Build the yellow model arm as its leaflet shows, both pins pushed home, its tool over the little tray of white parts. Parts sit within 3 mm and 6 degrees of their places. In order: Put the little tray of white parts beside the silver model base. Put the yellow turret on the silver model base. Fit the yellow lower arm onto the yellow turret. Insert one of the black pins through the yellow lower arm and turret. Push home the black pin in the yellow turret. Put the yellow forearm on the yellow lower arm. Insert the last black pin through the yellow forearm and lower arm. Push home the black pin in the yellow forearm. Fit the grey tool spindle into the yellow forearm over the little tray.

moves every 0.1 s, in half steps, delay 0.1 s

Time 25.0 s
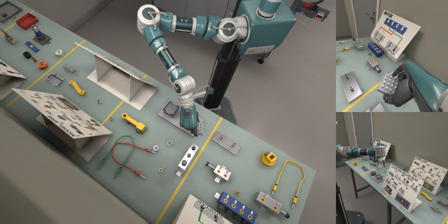C562 R534723342534594496487501401033t515514624i514578625m506545563r490543556l478542551e482654436

R504498504 B481530428
B480532423
B480532422
B480531425
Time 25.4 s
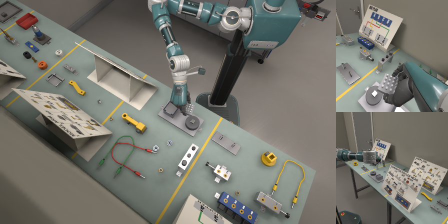C562 R524723369533594489467500406033t515514624i514578625m506545563r490543556l478542551e491654470

B482528431
B484524439
B487519451
B491514465
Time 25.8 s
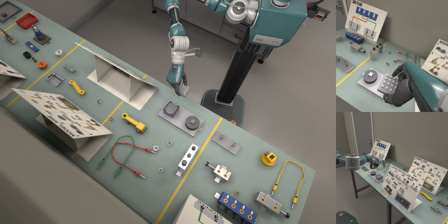C562 R519722395530594483450500413033t515514624i514578625m506545563r490543556l478542551e507654501

B495508481
Rt500525495r500501500
hold
hold
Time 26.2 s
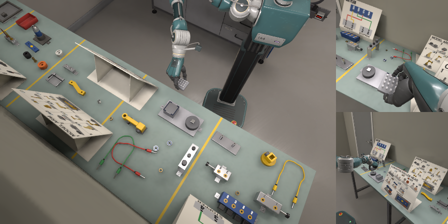C562 R519723401529594481446500416033t515514624i514578625m506545563r490543556l478542551e514654510

hold
hold
R501506494
R493518487
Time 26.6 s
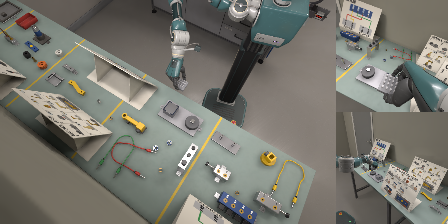C562 R518723400529594482446500416033t514514624i514578625m506545563r490543556l478542551e514654510

R482534474
R475544463
R466558452500502502500
R465566448
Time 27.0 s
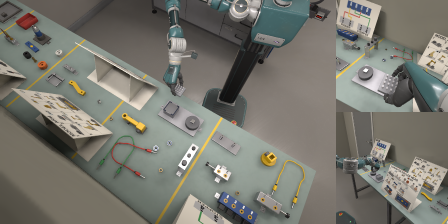C562 R514730395529594482446501416033t514514624i514578625m506545563r490543556l478542551e511659505

R468568453
R475562463
R484550478
R493536487
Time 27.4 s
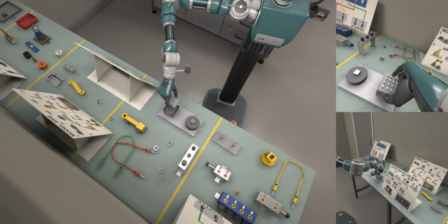C562 R508744386529594482445501416033t514514624i514579625m506545563r490543556l478542551e507669494

R498522496
R502514500
R504506502t503525495
hold
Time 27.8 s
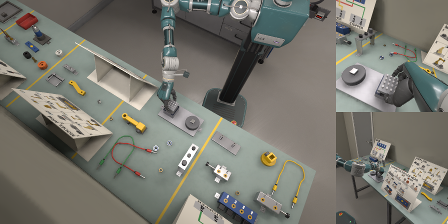C562 R507749385529594481445500416033t514514624i514579625m506545563r490543556l478542551e506672491

hold
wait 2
R502498500
R502498498
hold
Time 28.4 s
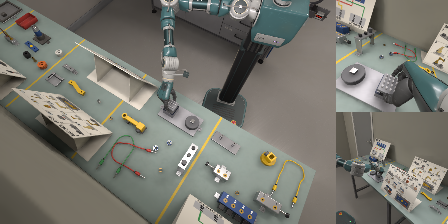C562 R507749385528594481445500417033t515514624i514579625m506545563r490543556l478542551e506672491

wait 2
R502500502
R502504500498498500500
R502508500
R502510500496498500500
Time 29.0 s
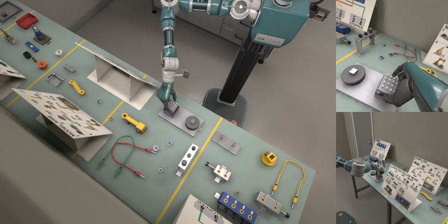C562 R507749384528594481445500416033t515514624i514579625m506545563r490543556l478542551e506673491

R502508500
R502508500
R504508500
R504510502
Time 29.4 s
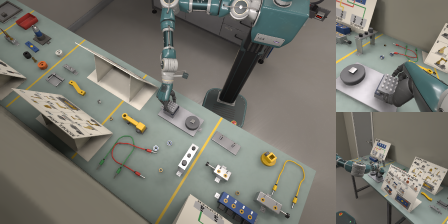C562 R506751384529594480446498416033t515514624i514579625m506545563r490543556l478542551e506673491

R504510502
R504510502
R504510500t501525495i504476495
R502510500
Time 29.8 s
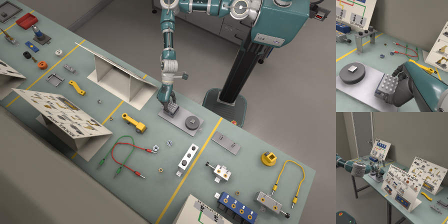C562 R506754384529594480446499416033t515514624i514579625m506545563r490543556l478542551e506674490

R502508500
hold
hold
R502498500
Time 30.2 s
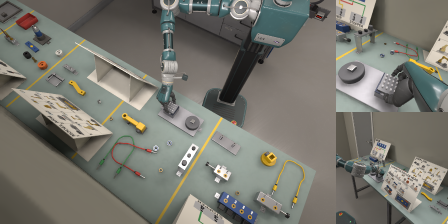C562 R506755384529594480446498416033t515514624i516579626m506545563r490543556l478542551e506675490

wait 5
R504498500500500500500
hold
Rt501518497i501483497
Rt500505500i500495500
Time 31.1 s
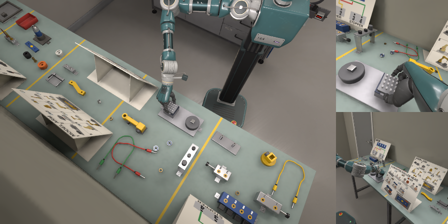C562 R506755384529594480446499416034t515513624i516579626m506545563r490543556l478542551e506675490

Rt500499500i500501500
Rt500499500i500501500
R504500502t500499500i500502500
Rt500498500i500502500
Rt500494500i500506500m500499502r500499502l500499501
Rt500492500i500509500m500499506r500498503l501498503
Rr500498506l501498506
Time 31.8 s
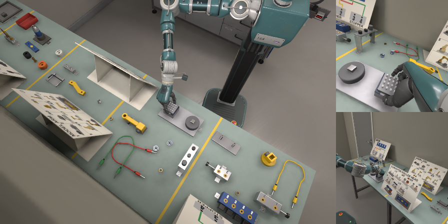C562 R506755384529594480446499416042t515507624i515585626m506544564r490542557l478541552e506675490

Rm500500506r500500504l500500504
Rm500500506r500500503l500500502
R504494500r500500502l500500502
R504486500t500501500r500500502
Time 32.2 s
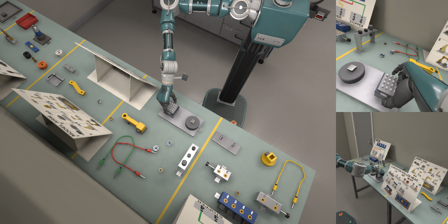C562 R506755384529594480446499416049t515503624i515590626m506544573r490541562l478540557e506675490

R504470500m500500501r500500502
R504458500r500500502l501500501
R504456500
R506466501500498500500r500499501
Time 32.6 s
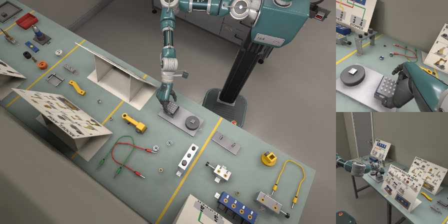C562 R506749384529594480446499416049t515503624i515590626m506544574r490541565l478540559e506673491

R504480500l500499501
Rr500499501
hold
R504500502
hold
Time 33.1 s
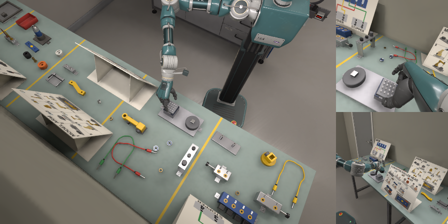C562 R506745384529594480447499415049t515503624i515590626m506544574r490540566l478539560e506671492

hold
hold
R504500502
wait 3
R510492499500502500500
R519486494500504500500
R536480483500504500500
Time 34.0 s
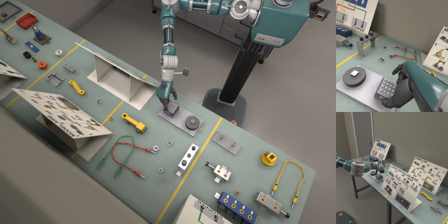C562 R507745384529593480446499416049t515503624i515590626m506544574r490540566l478539560e506671492

R553478473500506500500
R572474463500508502500
R587472456500510502500
R597474451500510500500
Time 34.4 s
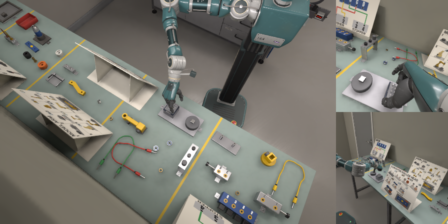C562 R516741379528594479443499418049t515503624i515590626m506544574r490540566l478539560e505674489

R599478449500510500500
R601484450500508500500
R601486450500508500500e509554412
R604490448500508500500e516552401
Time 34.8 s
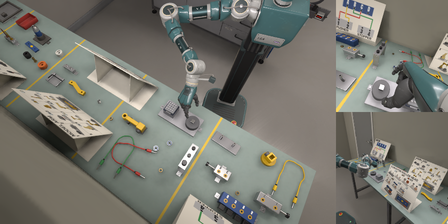C562 R535737369527594477437499422049t515503624i515590626m506544574r490540566l478539560e505684476

R604494448500508500500e524552396
R604496448500508500500e532552395
R601498450500508500500e543548394
R601498450500508502500e551544392
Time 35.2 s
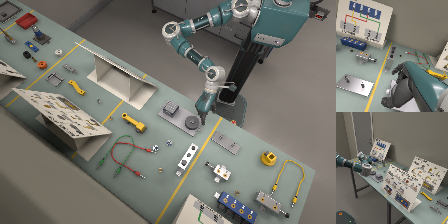C562 R556735358526594476433499426049t515503624i515590626m506544574r490540566l478539560e510695455

R603500450500508502500e559538393
R604498448500508500500e567530396
R602500448500508500500
R602500448500508500500
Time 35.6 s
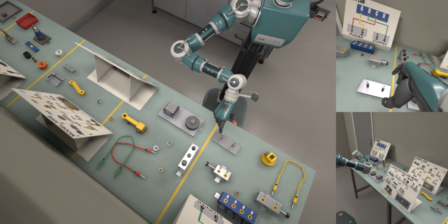C562 R576735347524594474428499430049t515503624i515590626m506544574r490540566l478539560e522703433

R601502450500508500500
R601504450500508500500e588510418
R601506450500508500500e592504425
R602508448500510502500e597502431
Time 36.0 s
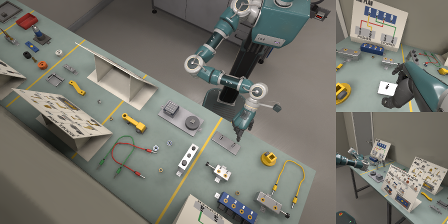C562 R596736336523594474425500434049t515503624i515590626m506544574r490540566l478539560e539707415

R601512450500510500500e602500440
R599516449500510500500e604498448
R595516451498508500500e605496456
R585516458498508500500e592488463
